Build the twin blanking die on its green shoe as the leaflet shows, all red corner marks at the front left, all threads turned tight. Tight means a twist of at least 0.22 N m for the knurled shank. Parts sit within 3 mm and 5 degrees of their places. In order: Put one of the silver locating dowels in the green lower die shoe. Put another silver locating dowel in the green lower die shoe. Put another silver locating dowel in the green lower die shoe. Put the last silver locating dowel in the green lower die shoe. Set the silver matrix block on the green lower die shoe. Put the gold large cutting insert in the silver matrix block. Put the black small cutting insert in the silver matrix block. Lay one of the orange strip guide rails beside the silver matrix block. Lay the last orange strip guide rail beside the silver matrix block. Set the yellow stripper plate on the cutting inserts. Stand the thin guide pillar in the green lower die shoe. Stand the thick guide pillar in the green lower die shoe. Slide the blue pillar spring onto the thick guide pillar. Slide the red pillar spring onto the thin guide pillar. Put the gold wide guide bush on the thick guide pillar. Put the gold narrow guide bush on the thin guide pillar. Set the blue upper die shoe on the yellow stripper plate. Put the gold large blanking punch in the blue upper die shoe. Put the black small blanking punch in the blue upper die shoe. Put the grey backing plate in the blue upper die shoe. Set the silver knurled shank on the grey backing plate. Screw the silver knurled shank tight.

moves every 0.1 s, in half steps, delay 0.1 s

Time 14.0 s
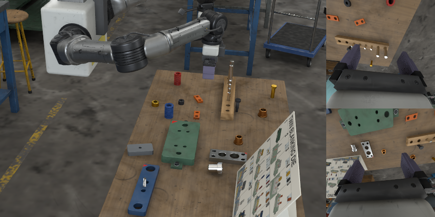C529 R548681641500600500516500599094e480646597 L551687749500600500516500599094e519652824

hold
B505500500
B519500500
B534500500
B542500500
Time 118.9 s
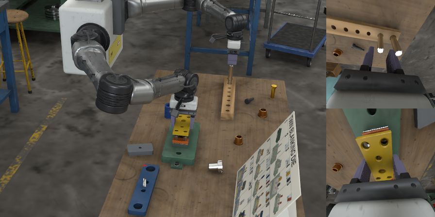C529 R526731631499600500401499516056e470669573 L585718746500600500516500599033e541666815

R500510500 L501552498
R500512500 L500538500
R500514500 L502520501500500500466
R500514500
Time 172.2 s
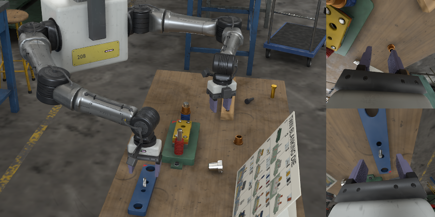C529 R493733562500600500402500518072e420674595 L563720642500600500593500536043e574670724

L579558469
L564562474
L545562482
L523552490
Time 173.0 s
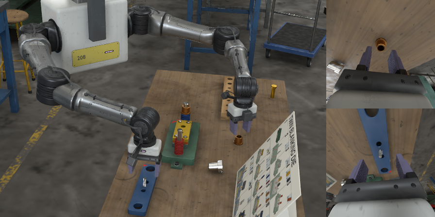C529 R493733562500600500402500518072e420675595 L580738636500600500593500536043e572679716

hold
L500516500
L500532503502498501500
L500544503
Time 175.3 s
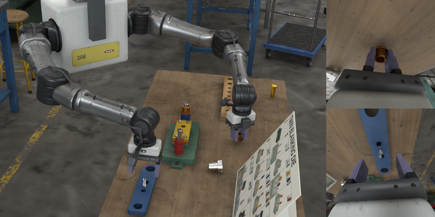C529 R493733562500600500402500518072e420675595 L579744635500600500593500536026e571682715

L429438464
L422440460
L420442459e484470459
L419444458e481470454
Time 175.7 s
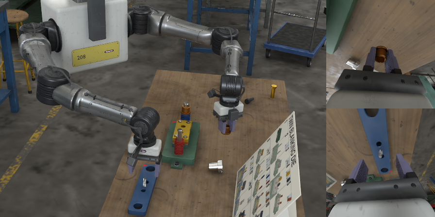C529 R493733562500600500402500518072e420675595 L564731628500600500593500536026e569677710

L419446458e478474451
L416450458e475478454
L416450458e472476449
L414454457e465478444
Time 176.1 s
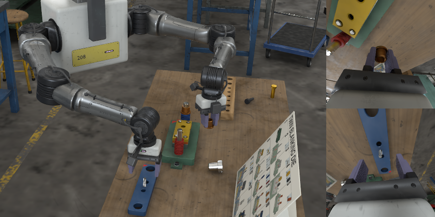C529 R493733562500600500402500518072e420675595 L547720619500600501593500536026e565671700

Re500498500 L413458456e461478443
L416466458
L425478463
L443490472
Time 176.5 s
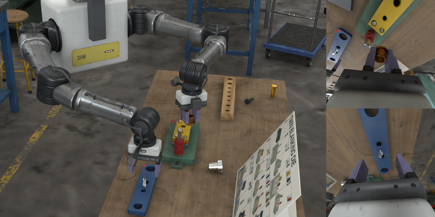C529 R493733562500600500402500518072e420674595 L529712610500600501593500536026e557667688

L467508484
L486512492
L495508496
hold
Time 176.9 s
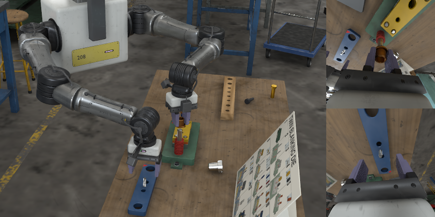C529 R493733562500600500402500518072e420674595 L522713607500600501593500536026e552667682

hold
hold
R501516498 L502512501497502500500
R500534497 L502522504
R501550498 L502524504
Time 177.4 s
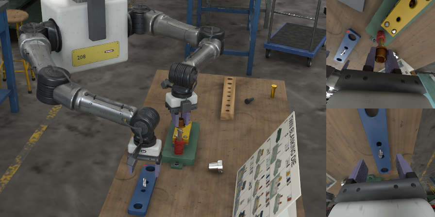C529 R493734562500600500402500518072e420675595 L522714606500600500593500536026e552668683

R500556500 L499518502
R500556500 L498522499
R500550500 L500528500
R502536501 L500534500
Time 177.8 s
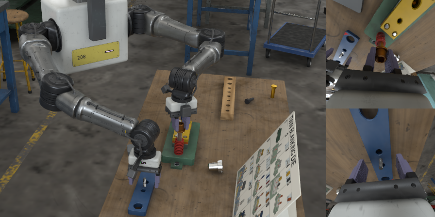C529 R493745561500600500402500518072e422681596 L522719607500600499593500536026e553671683

R500522500498500499460 L500536500e498512499
R500510497498500499460 L500532500
R500504497500500500460 L500522500
R500500500500500500460 L500512500
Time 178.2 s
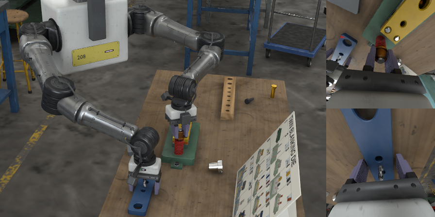C529 R494750562500600500402500518071e423684597 L522726607500600499593500536026e553674683

R502500501500500500460
R500500500500500500490
R500500500500500500490
R500500500500500500490
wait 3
L500502500500500500510
L500502500500500500509
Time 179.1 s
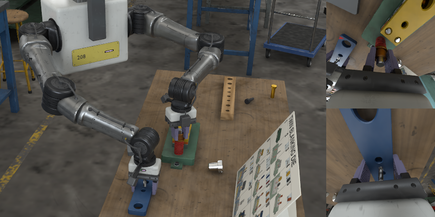C529 R494750561500600500402500518056e423685597 L522728607500600499593500536026e553675683

hold
hold
hold
hold
R500492500 L500492500
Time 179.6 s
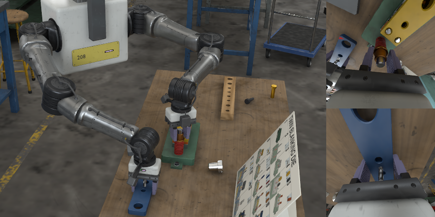C529 R494750561500600500402500517056e423685597 L522728607500600500593500536035e552675683

R500482500 L500482500
R502458501 L500466500
R505432504 L501452498
R512410514e488446490 L516448513500500500505
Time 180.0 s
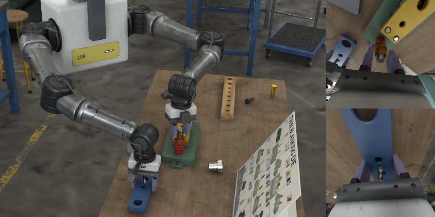C529 R493746562500600500402500518056e422683597 L522723607500600500593500536035e553673683

R518404532e495444491 L540456543
R526410551 L565470570
R531424566e500476500 L575482583e559486583
R537434576500498500500e503494503 L575492583e555488588
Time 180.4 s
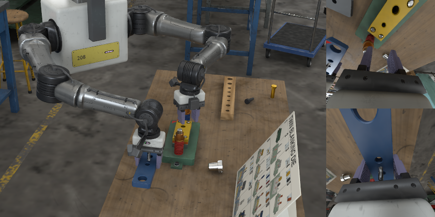C529 R496729568500600500402500518056e420673595 L529715615500600499593500536040e559669691

R539444580 L573496582
R542454585 L573500582
R544460589e535440518 L573500582
R546470590e542442521 L576504581
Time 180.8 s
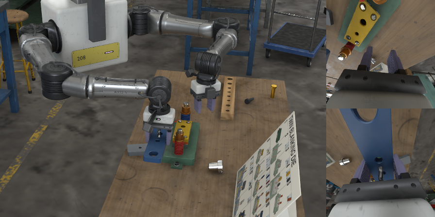C529 R505717587500600499401500517056e423671596 L547714634500600499593501535040e570668710

R544474589500498500500e541464523 L574504580
R544484592e544488525 L573506582
R546486593e549492529 L572504583
R544490592e549492532 L575504583
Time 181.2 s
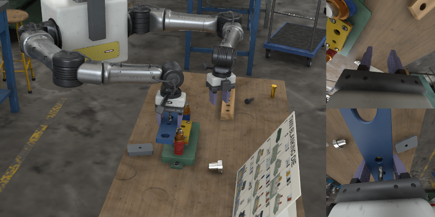C529 R514713606500600499401500516056e432662601 L562715652500600499593501535040e576668730

R544494592e549494534 L576506581
R541500584e545500533 L574506580
R535506572e543504532 L573508582
R526508551e531502525 L573508582
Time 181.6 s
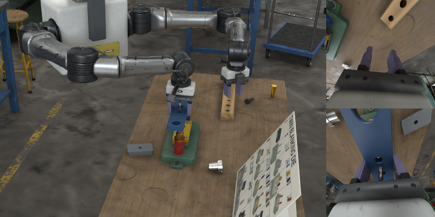C529 R523713625500600499401500516056e442662608 L577716669500600499594501535040e577669749

R516508531 L573510582
R507506513 L573508579
R502502504 L573510579
L574512580
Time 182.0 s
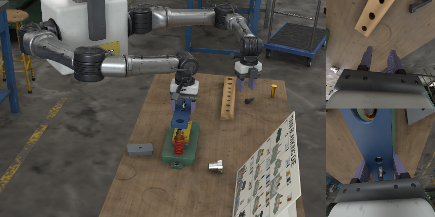C529 R526715631500600500401500516056e447663612 L592718686500600499594501535040e575670765

L573514582
L573512582
L573514582
L574516580
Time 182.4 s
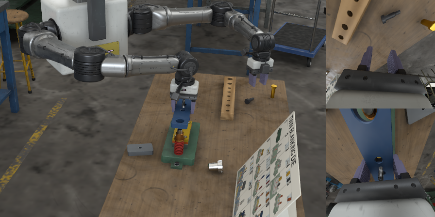C529 R526715631500600500401500516056e447663612 L608721704499600499594501535040e572671776

L573518579
L571520578
L568522575
L557524563
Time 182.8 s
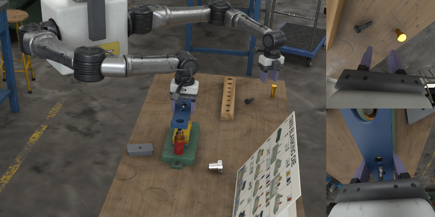C529 R526715631500600500401500516056e447663612 L623725720499600499594501535040e570671782

L541522545
L524520527
L514516514
L508510506
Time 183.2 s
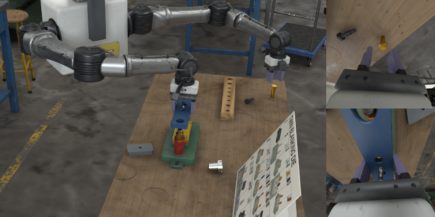C529 R526715631500600500401500516056e447663612 L630730729500600499593501536040e569672783

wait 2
L501500498
hold
R501502498 L502510501
R503514500500498500500 L502530501
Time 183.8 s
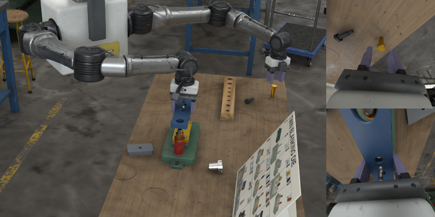C529 R526715631500600500401500516056e447663612 L631731730500600500593500535040e570672782

R503520500 L502540501501498498500
R500516500 L502534501
R501512498 L502520501500500500460
R501514498
